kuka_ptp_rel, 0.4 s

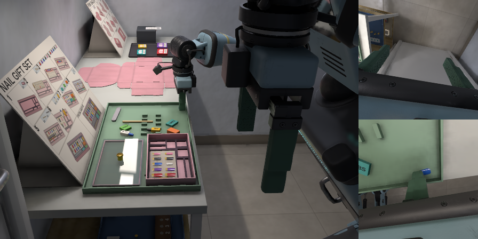R joints 135 88 -91 110 -88 97 18, 423 -500 20, 0 -1 -100, 7 -100 1, 0. L joints 27 141 47 99 145 -102 42, 387 261 332, 0 0 -100, 0 100 0, 110. Torso joints 251. Base. Camera 494 582 536, -5 -88 -46, -100 5 2

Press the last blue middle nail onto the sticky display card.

R: PTP_REL {A1 0.17, A2 0.06, A3 0.29, A4 0.02, A5 0.15, A6 0.42, A7 -0.02}
R: GRIP(0.5)
